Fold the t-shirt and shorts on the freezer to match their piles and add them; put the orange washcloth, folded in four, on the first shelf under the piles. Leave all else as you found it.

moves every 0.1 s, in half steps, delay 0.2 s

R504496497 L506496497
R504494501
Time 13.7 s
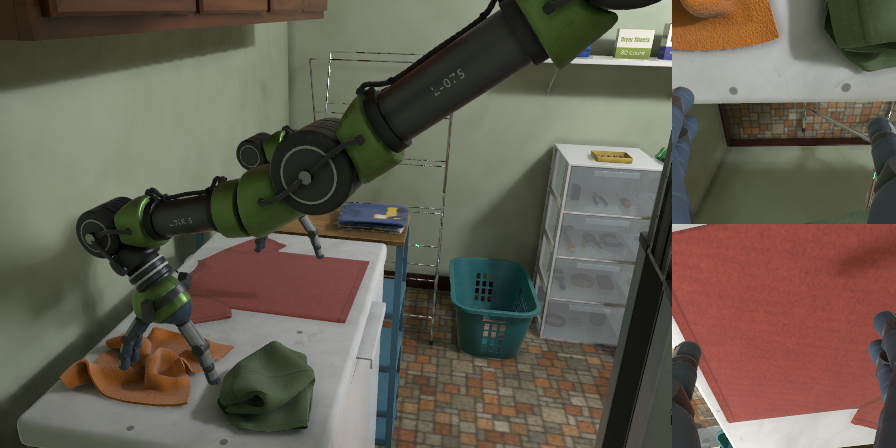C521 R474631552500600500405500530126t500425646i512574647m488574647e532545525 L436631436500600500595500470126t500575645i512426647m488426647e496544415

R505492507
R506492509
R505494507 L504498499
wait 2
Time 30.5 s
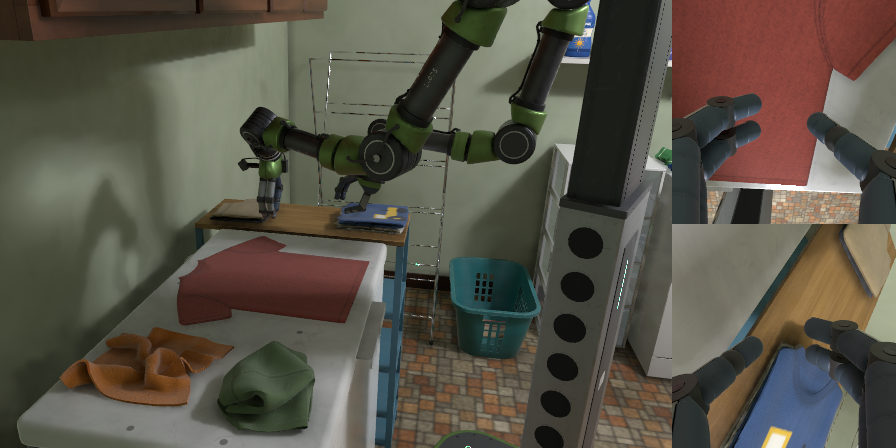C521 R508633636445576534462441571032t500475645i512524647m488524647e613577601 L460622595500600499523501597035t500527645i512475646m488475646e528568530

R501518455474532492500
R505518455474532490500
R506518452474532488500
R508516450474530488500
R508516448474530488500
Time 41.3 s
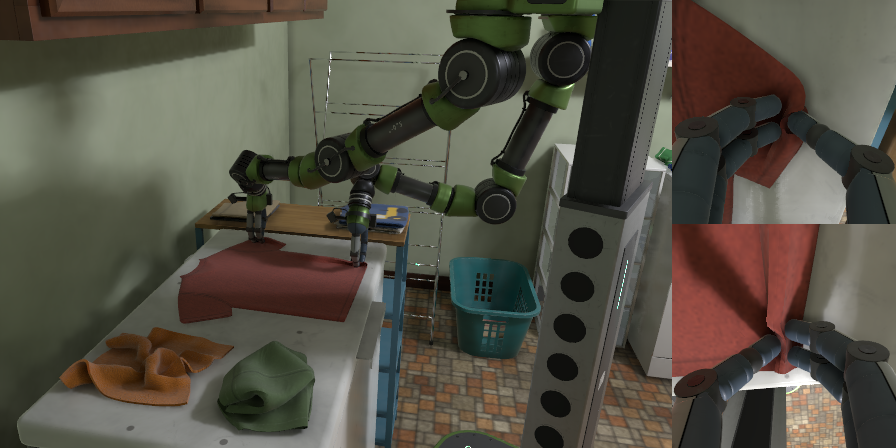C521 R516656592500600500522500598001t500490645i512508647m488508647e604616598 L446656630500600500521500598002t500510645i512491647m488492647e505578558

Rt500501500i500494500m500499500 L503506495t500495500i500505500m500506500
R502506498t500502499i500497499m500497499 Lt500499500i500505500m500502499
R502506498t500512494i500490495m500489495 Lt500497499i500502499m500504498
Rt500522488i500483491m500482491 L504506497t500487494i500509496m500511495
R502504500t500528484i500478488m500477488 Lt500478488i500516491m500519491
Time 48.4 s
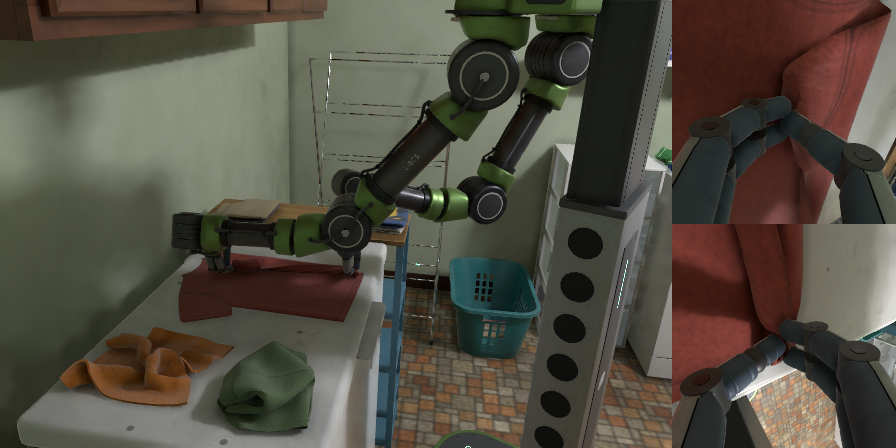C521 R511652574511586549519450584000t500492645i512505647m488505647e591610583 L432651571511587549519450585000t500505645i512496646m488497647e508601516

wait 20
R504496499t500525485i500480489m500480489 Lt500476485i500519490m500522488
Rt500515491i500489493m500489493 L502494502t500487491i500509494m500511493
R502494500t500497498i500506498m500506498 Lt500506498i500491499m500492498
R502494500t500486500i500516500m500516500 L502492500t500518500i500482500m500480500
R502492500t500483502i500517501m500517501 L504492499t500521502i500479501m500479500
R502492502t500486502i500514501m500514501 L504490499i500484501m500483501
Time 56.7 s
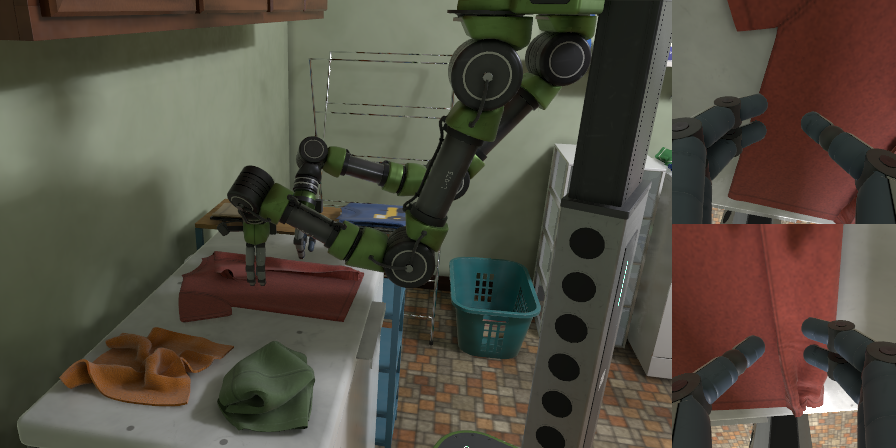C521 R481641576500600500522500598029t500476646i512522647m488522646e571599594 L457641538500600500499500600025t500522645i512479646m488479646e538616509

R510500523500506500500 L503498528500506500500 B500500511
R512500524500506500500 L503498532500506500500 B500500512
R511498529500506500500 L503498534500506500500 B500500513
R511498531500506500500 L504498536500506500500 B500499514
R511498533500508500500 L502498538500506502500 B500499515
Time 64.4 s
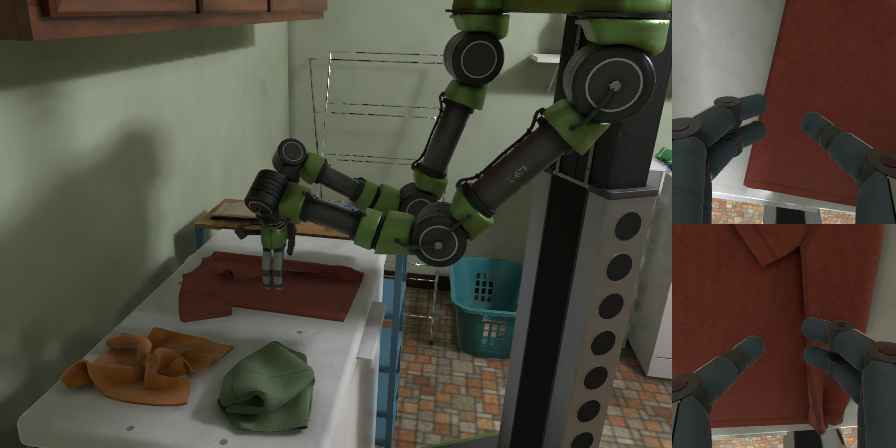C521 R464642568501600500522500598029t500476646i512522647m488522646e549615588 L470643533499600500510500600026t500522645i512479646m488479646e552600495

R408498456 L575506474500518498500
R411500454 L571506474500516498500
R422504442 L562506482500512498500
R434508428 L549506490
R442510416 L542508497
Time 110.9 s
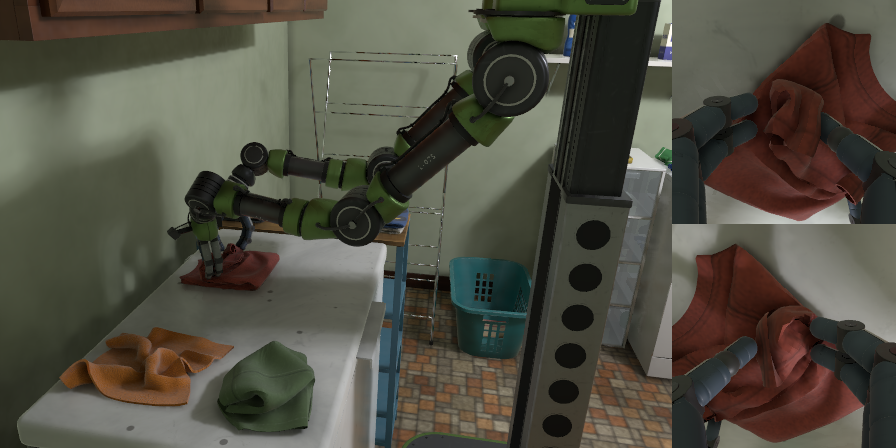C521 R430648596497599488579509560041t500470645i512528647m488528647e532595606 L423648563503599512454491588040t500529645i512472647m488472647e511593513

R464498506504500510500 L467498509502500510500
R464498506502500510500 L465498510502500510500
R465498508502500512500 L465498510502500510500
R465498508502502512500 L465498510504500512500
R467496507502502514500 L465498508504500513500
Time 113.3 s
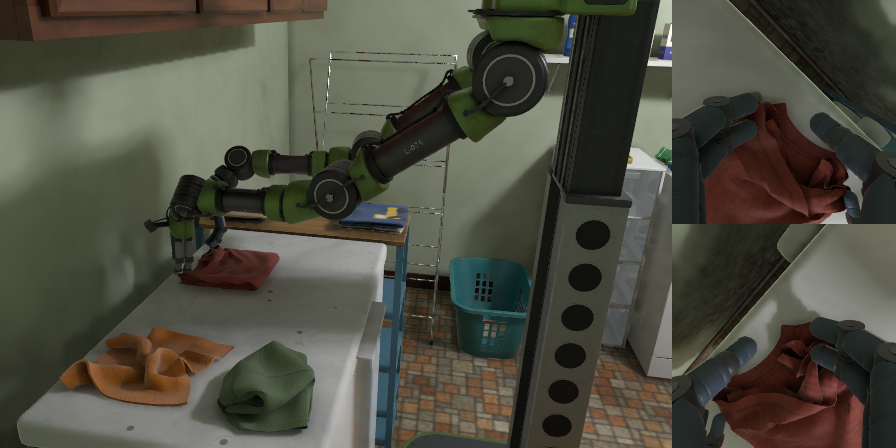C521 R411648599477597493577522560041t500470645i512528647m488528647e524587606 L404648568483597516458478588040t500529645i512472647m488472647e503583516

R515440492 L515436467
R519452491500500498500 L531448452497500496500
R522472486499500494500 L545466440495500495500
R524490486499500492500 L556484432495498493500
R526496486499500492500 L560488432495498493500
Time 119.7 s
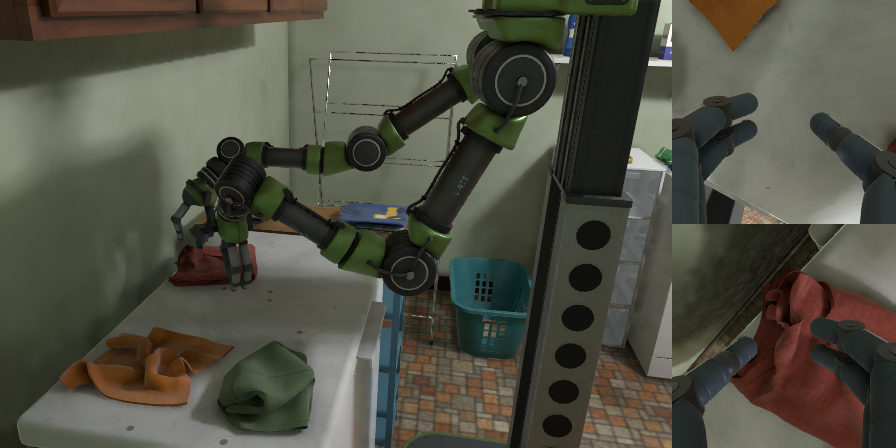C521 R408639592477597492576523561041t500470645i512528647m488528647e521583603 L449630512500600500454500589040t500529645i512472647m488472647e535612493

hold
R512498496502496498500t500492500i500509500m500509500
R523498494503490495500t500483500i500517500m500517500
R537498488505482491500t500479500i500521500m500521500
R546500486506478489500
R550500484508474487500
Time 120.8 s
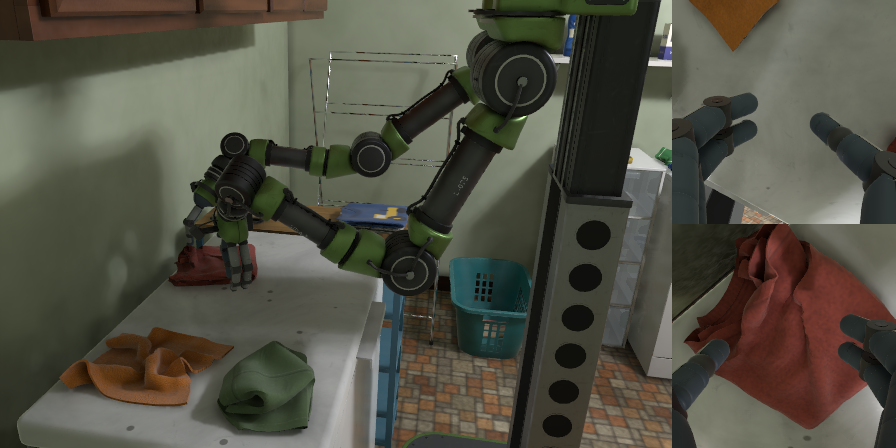C521 R420640588489599496562510578084t500448645i512550647m488550647e524588602 L449630512500600500454500589040t500529645i512472647m488472647e535612493

R550504484506474487500
R542510485506478489500
R529526491
R516538497501494496500
R508542501
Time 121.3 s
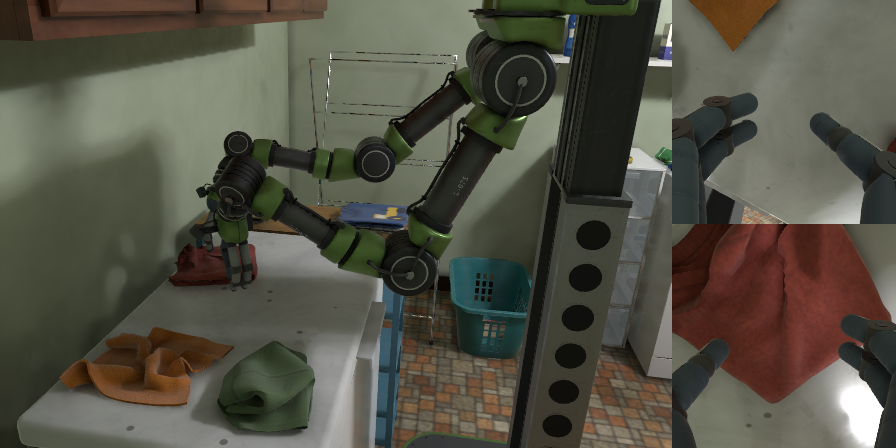C521 R431641585499600500546500589085t500448645i512550647m488550647e526590600 L449630512500600500454500589040t500529645i512472647m488472647e535612493

R502532502
R502518502
hold
hold
hold
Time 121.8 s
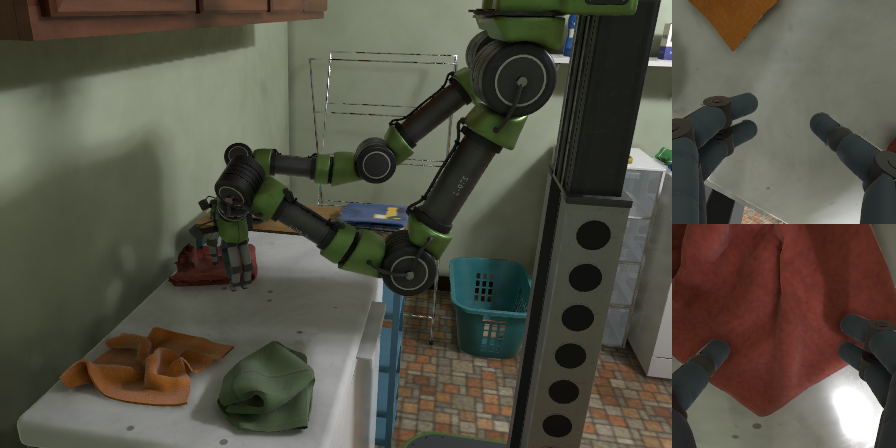C521 R432648585500600500545500589085t500448645i512550647m488550647e526590600 L449630512500600500454500589040t500529645i512472647m488472647e535612493

R502500500
R502504500
R502508500
R502510500
R504510501
R504510501
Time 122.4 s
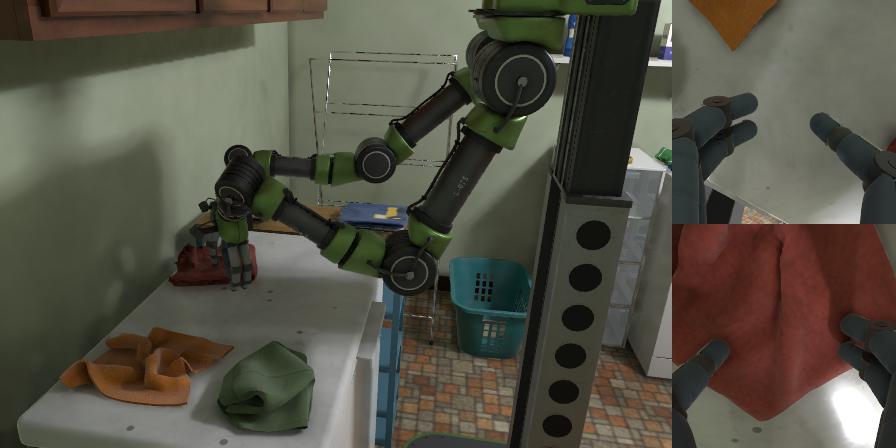C521 R432650585500600500545500589085t500448645i512550647m488550647e526590600 L449630512500600500454500589040t500529645i512472647m488472647e535612493

R504510501
R502510500
R502508500
R502508500
R502510502
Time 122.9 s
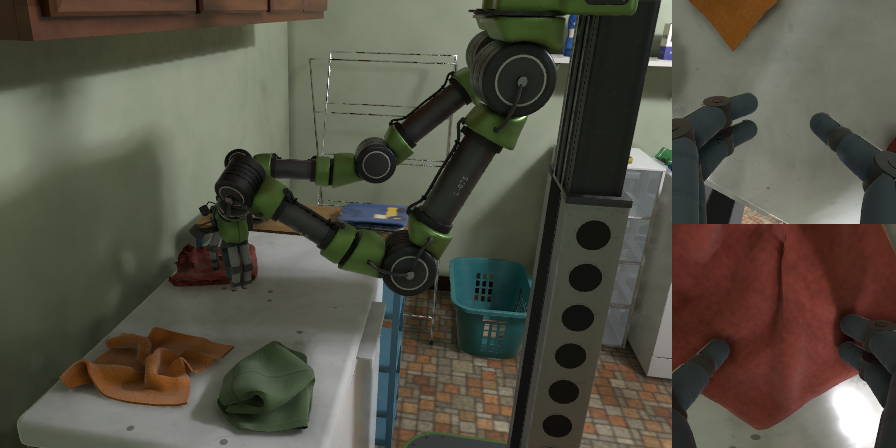C521 R432652585500600500545500589085t500448645i512550647m488550647e526590600 L449630512500600500454500589040t500529645i512472647m488472647e535612493

R502510502
R502510502
R504510501
R504508499
hold
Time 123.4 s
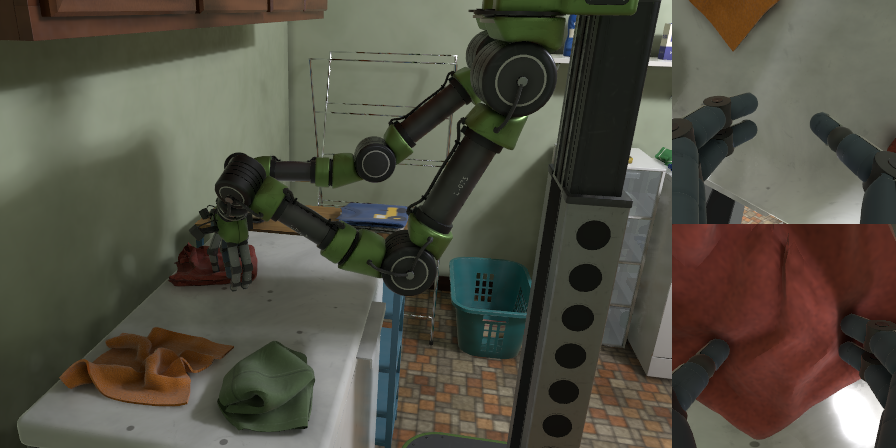C521 R432654585500600500545500589085t500448645i512550647m488550647e526589600 L449630512500600500454500589040t500529645i512472647m488472647e535612493

R502496502
R502496502
hold
hold
hold
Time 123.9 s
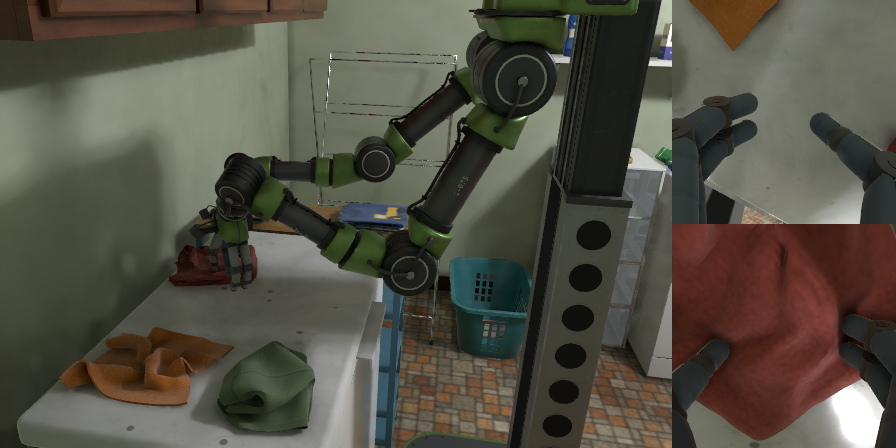C521 R432654585500600500545500589085t500448645i512551647m488550646e526589600 L449630512500600500454500589040t500529645i512472647m488472647e535612493

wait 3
R514500502
R527500504t500500501
R548500506500504500500
R560500508m500501500
R570500509500506500500
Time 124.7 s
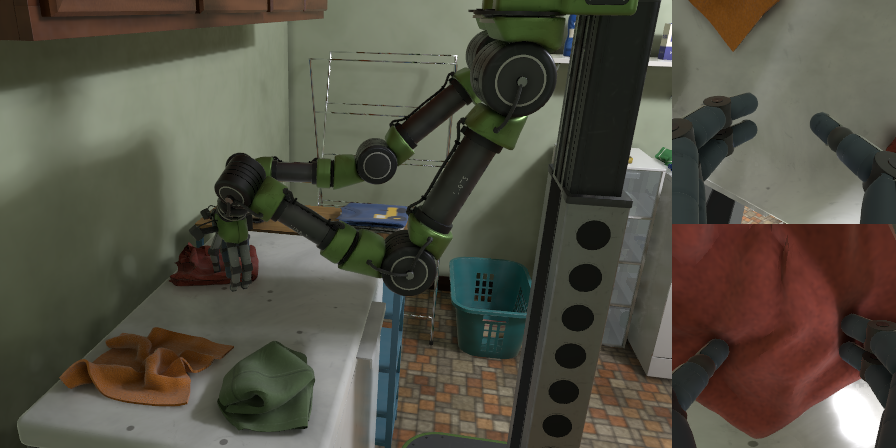C521 R435654585500600500545500589086t500448646i512550647m488550647e530593600 L449630512500600500454500589040t500529645i512472647m488472647e535612493

R572500509
R572500509500506500500t500501500i500498500m500498500
R572500509t500505500i500495500m500494500
R572500509500506500500t500509499i500492500m500492500
R572500509i500493500m500493500
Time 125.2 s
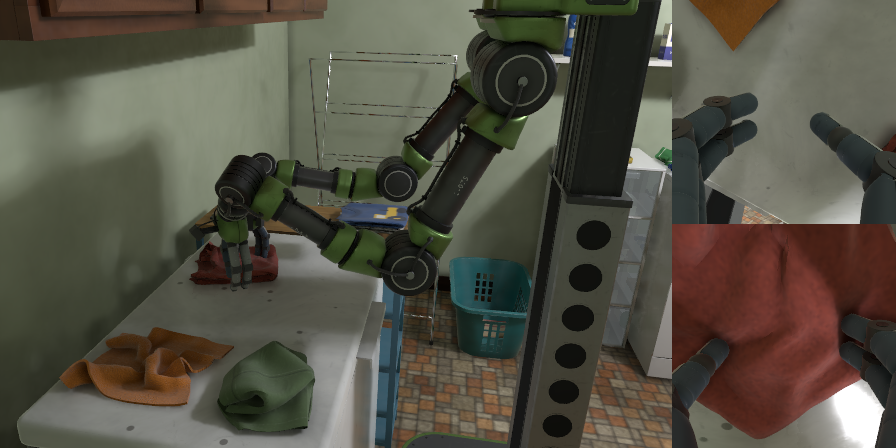C521 R449654587499600500549500587083t500449646i512549646m488549646e545605601 L449630512500600500454500589040t500529645i512472647m488472647e535612493

R572500509500506498500i500494500m500494500
R572500509500506498500t500504500i500495500m500495500
R570500509i500496500m500496500
R570500509500506500500
R570500509t500502500i500498500m500498500
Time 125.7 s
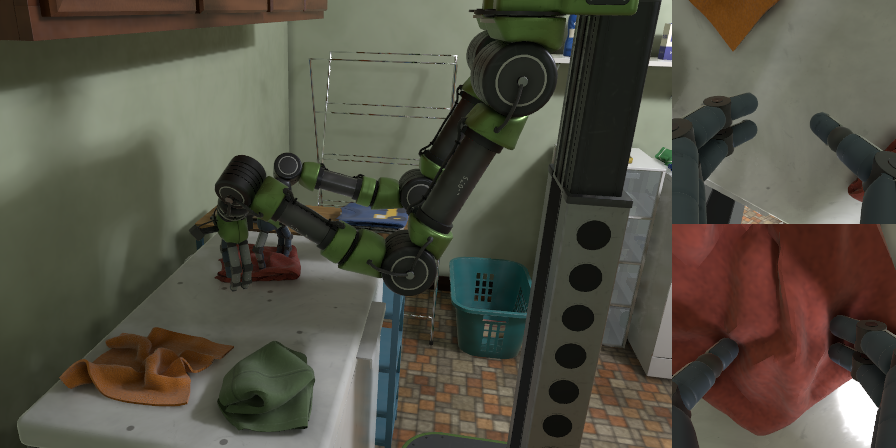C521 R463654589500600500552500585067t500456645i512541646m488541646e559613601 L449630512500600500454500589040t500529645i512472647m488472647e535612493

R570500509500506500500
R570500509
R570500509500506498500i500499500
R570500509
R568500509500506500500
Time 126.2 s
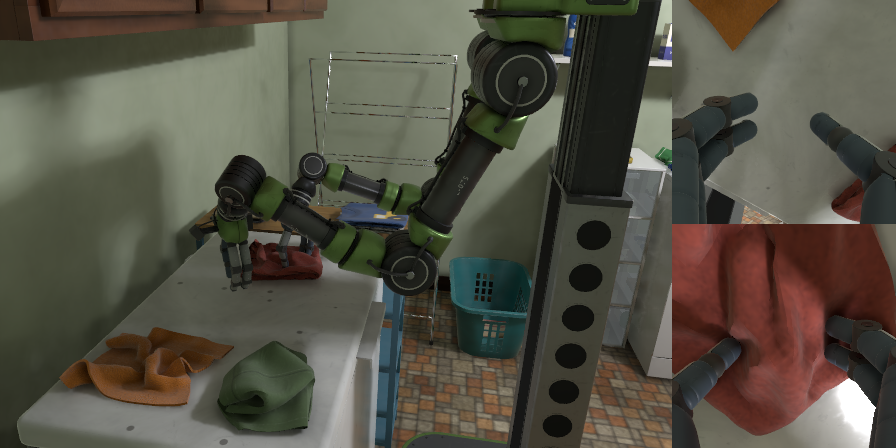C521 R478654591499600500555500584064t500458645i512539646m488539646e574617601 L449630512500600500454500589040t500529645i512472647m488472647e535612493

R568500509500506500500
R568500509500506500500
R570500509500506500500
R570500509
R570500509500504500500
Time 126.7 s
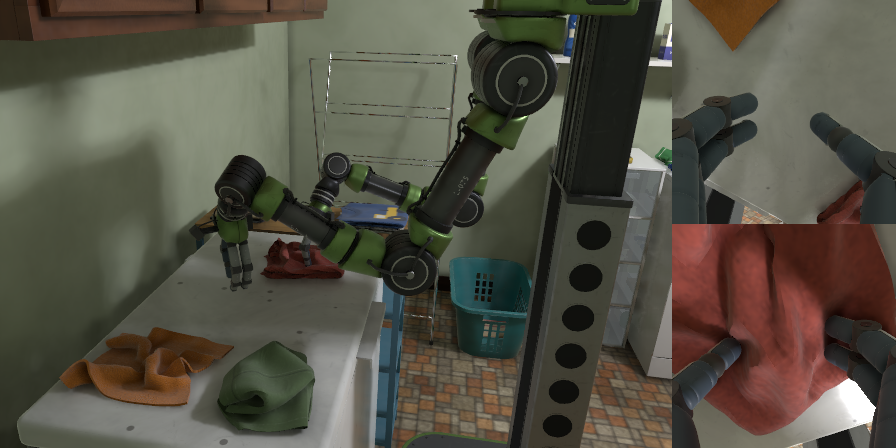C521 R493654593499600500559500581064t500458645i512539646m488538646e589619601 L449630512500600500454500589040t500529645i512472647m488472647e535612493

R568500509500504498500
R568500509500506498500
R568500507500506500500
R570500507500506500500
R568500507
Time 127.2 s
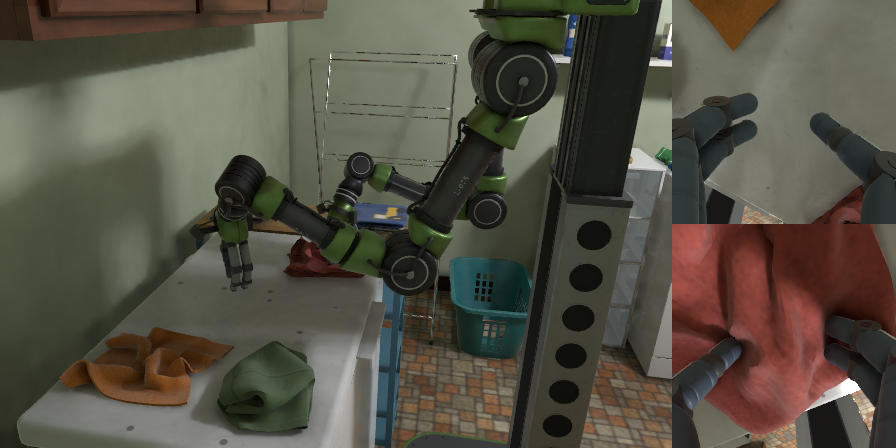C521 R507654595500600500562500579064t500458645i512539646m488538646e603619599 L449630512500600500454500589040t500529645i512472647m488472647e535611493

R558500507500504500500
R544500507
R527500504
hold
hold
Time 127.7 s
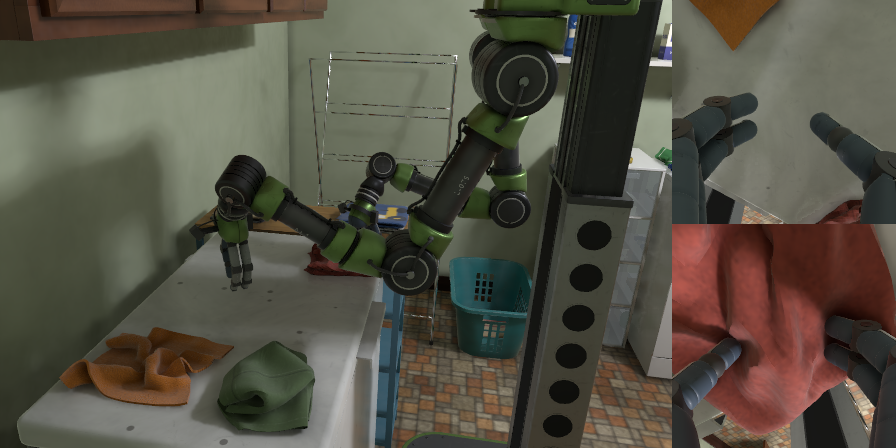C521 R520654596499600500564501577064t500458645i512539646m488538646e615618597 L449630512500600500454500589040t500529645i512472647m488472647e535611493

hold
R502500500500502500500
hold
Rt500499500i500501500m500501500
Rt500495500i500506500m500506500
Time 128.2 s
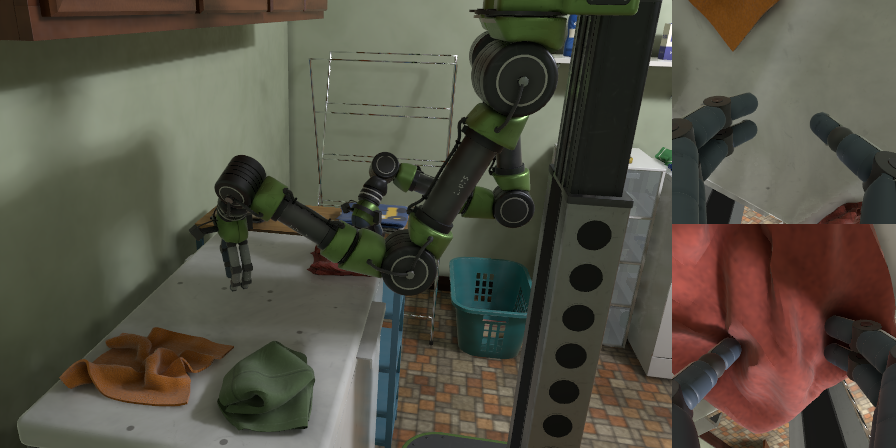C521 R520654596499600500565500576064t500458645i512539646m488538646e616617597 L449630512500600500454500589040t500529645i512472647m488472647e535611493

Rt500491500i500511500m500512500
Rt500490500i500512500m500513500
Rt500492500i500511500m500511500
Rt500494500i500508500m500508500
Rt500496500i500506500
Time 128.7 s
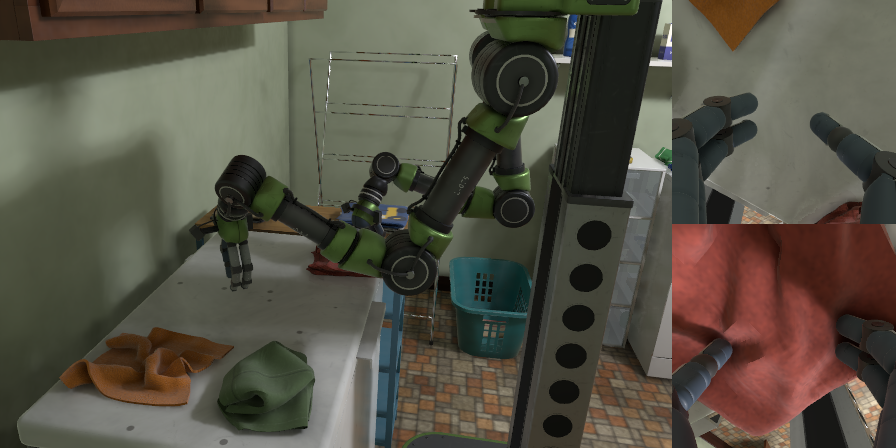C521 R521654596499600500565500576085t500448645i512550647m488550647e616617597 L449630512500600500454500589040t500529645i512472647m488472647e535611493

Rt500497500i500504500
Rt500499500i500501500
Rt500506500i500495500m500496500
Rt500513500i500490500m500490500
Rt500518499i500486500m500486500
hold
Ri500491500m500491500
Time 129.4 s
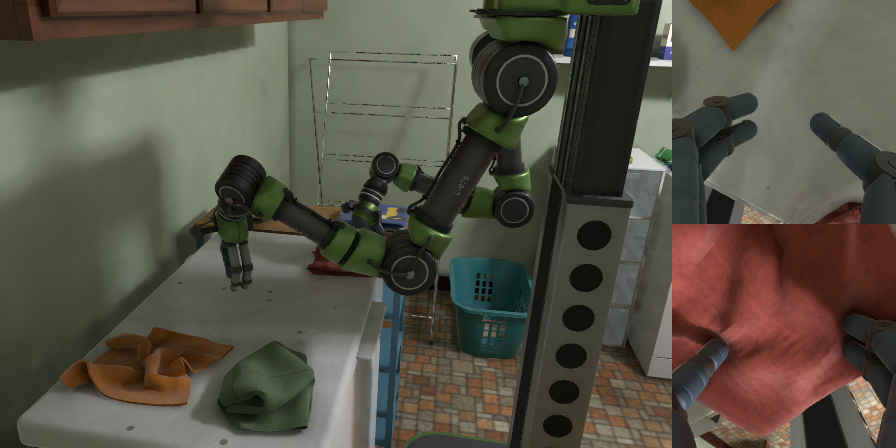C521 R521654596499600500565500576074t500455645i512547647m488547647e616617597 L449630512500600500454500589040t500529645i512472647m488472647e535611493

Rt500505500i500492500m500493500
Rm500494500
hold
Ri500497500m500497500
hold
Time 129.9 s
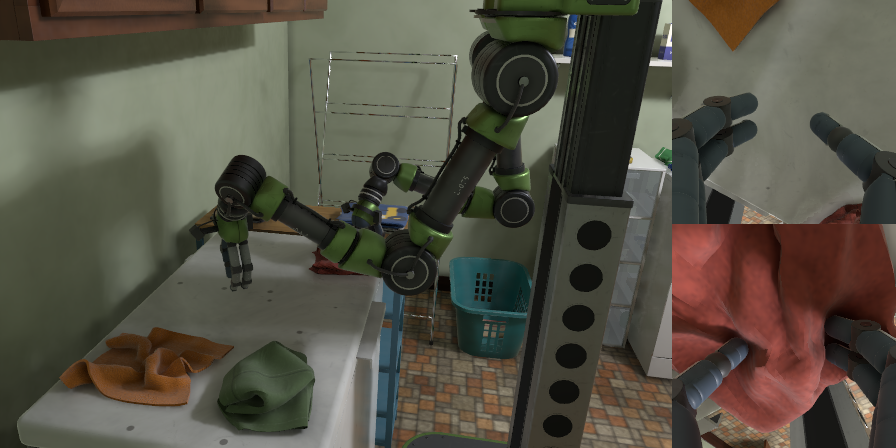C521 R521654596499600500565500576056t500464645i512537647m488537647e616617597 L449630512500600500454500589040t500529645i512472647m488472647e535611493

hold
hold
hold
R500504500
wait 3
Rt500500501
hold
hold
R502490502
R502476502
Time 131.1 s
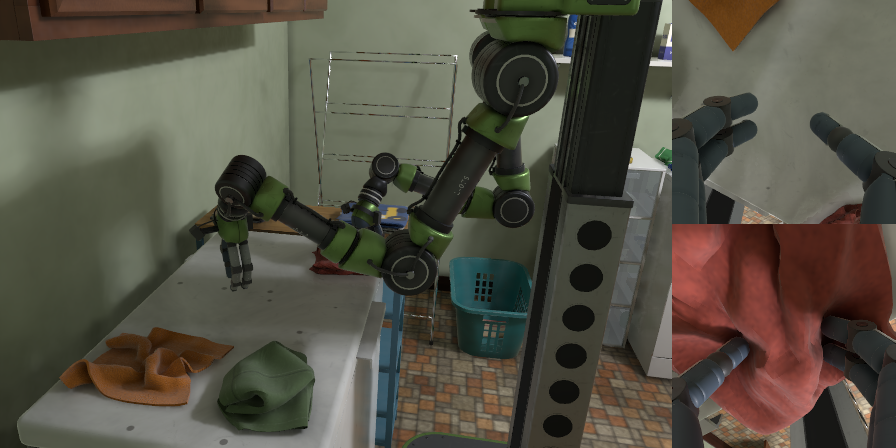C521 R520654596499600500565500576055t500464646i512536647m488536647e615617597 L449630512500600500454500589040t500529645i512472647m488472647e535611493

R500452502
R500432500
R506430499500492500500
R514442498500482500500t500495500i500505500m500504500
R522456496500472498500t500486500i500513500m500513500
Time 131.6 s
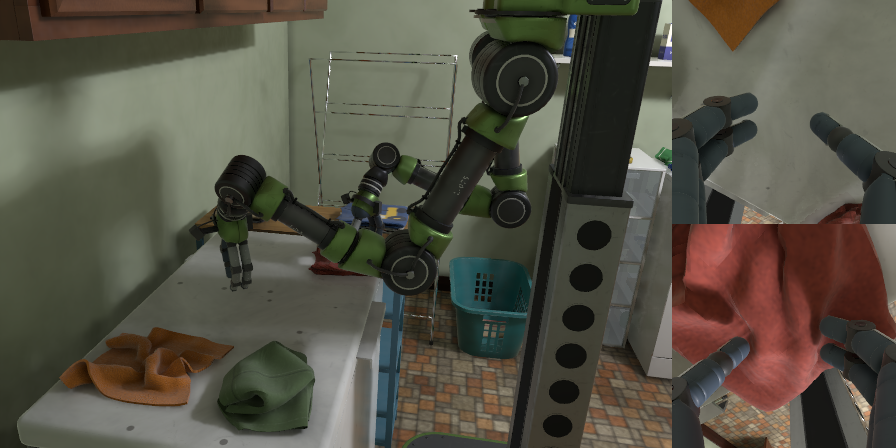C521 R521643597499600500563500578054t500464646i512535647m488535647e612618597 L449630512500600500454500589040t500529645i512472647m488472647e535611493

R524462496500468498500t500483500i500517500m500516500
R521468495500470498500
R518474497500476500500
R512484498500486500500
hold
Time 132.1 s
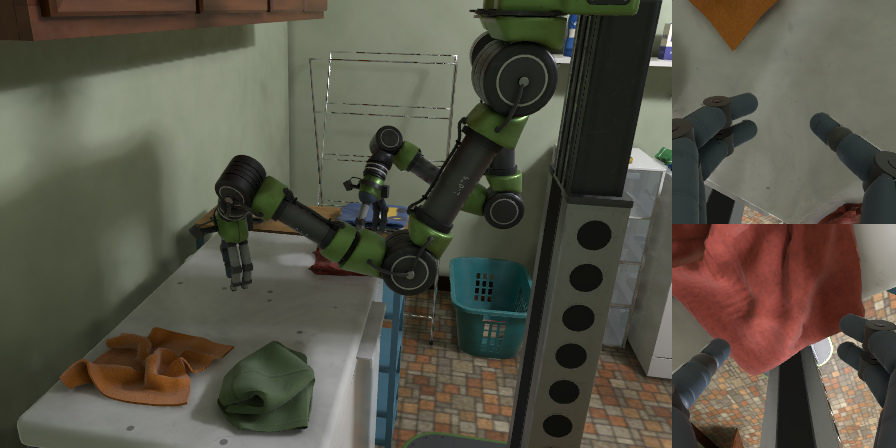C521 R525636596500600500545500589087t500447646i512552647m488551647e609619597 L449630512500600500454500589040t500529645i512472647m488472647e535611493

Rm500501500
hold
R502500500
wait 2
R500500500 B499500500
R498500498 B498499500
R494498499 B497499500
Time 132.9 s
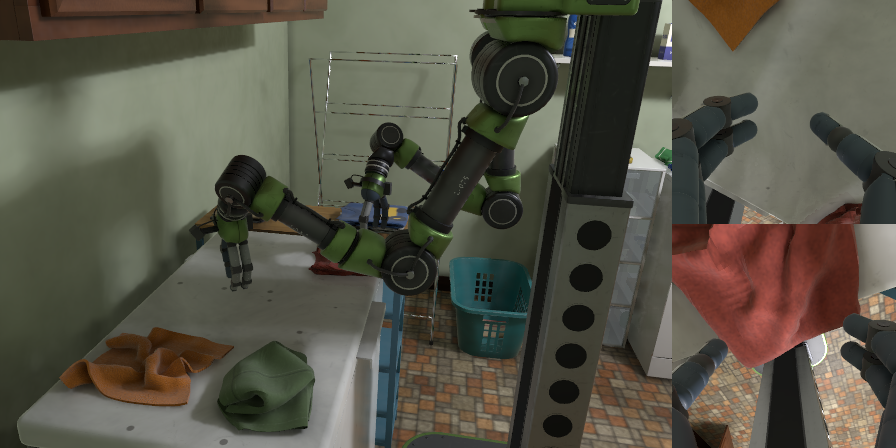C521 R525636596500600500544500590088t500447646i512552647m488552647e609619597 L449630512500600500454500589040t500529645i512472647m488472647e535611493

R492498499 B496499500
R490498502 B495499500
R488500500 B494499500
R486500498 B493498500
R484500499 B492498500
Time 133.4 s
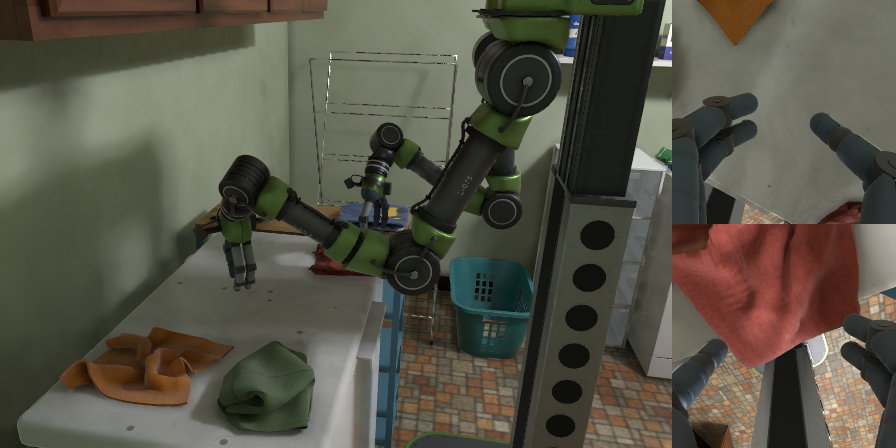C521 R525635596500600500544500590088t500447646i512552647m488552647e609619598 L451630512500600500454500589040t500529645i512472647m488472647e537611493

R482498499 B491498500
R480498501 B490498500
R478498500 B489497500
R475500498 B489497500
R471498499 B488497500
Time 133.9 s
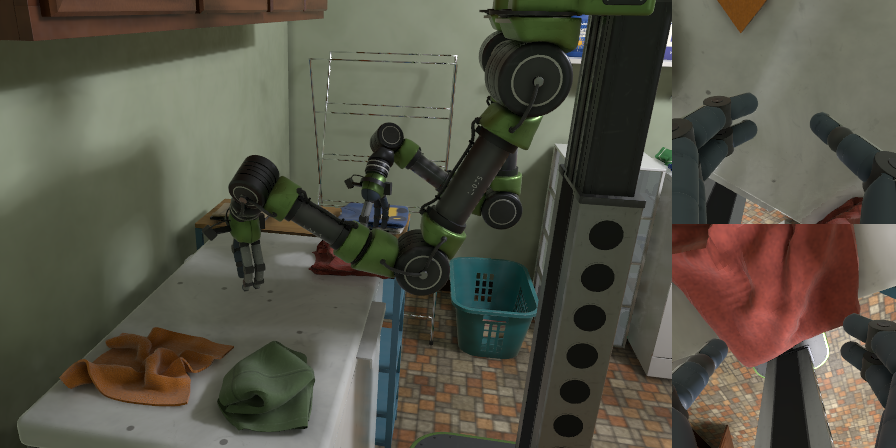C521 R525636596500600500544500590088t500447646i512552647m488552647e609619599 L456630512500600500454500589040t500529645i512472647m488472647e542612494

R469498499 B487497500
R469498499 B487497501
R469498499 B486497501
R467500499 B485496500
R464500500 B485496500
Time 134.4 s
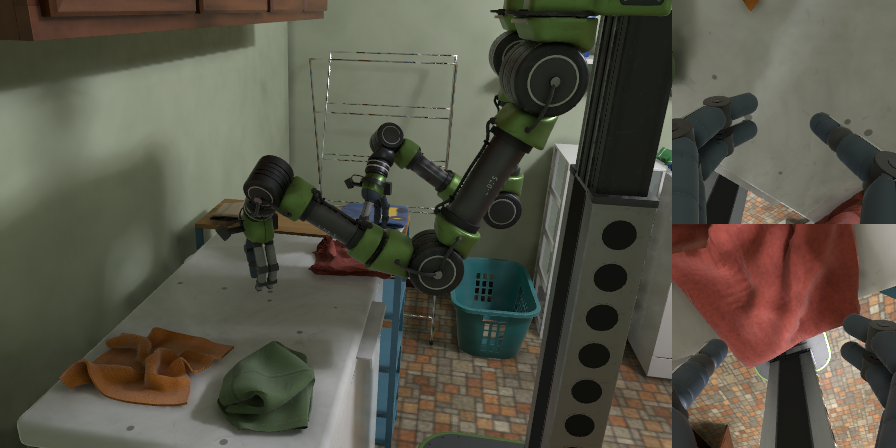C521 R525635595500600500544500590088t500447646i512552647m488552647e609620601 L464630512500600500454500589040t500529645i512472647m488472647e549612494

R464500500 B485496500
R462498500 B484496500
R461498498 B483496500
R461498498 B483496500
R461498498 B483496500
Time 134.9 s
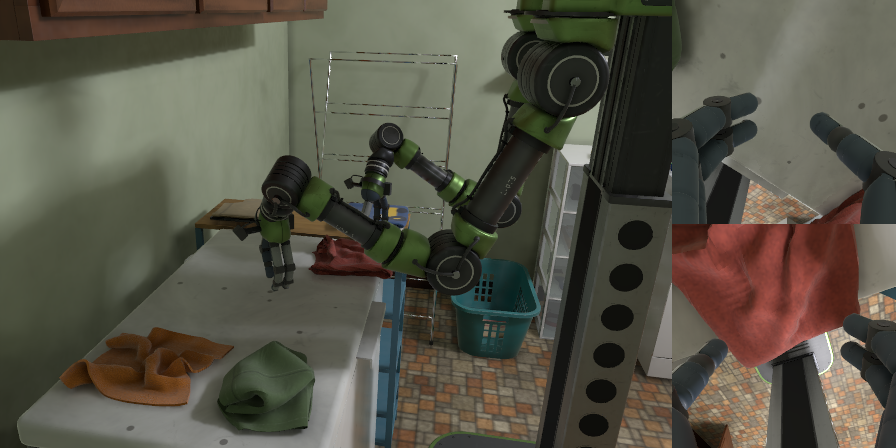C521 R525636596500600500544500590088t500447646i512552647m488552647e609619602 L471630513500600500454500589040t500529645i512472647m488472647e557612494

R459500499 B483496500
R459498499 B483496500
R459500499 B482495500
R459498499 B482495500
R460498500 B482496501
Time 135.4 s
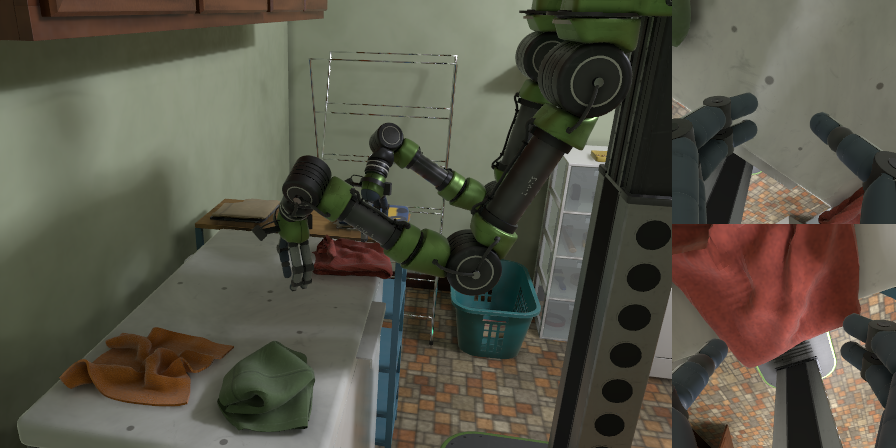C521 R525636596500600500544500590088t500447646i512552647m488552647e610618603 L481630513500600500454500589040t500529645i512472647m488472647e567612495

R460498500 B483496501
R457500499 B483496500
R459500497 B483495500
R459498499 B483496500
R462498500 B483496500
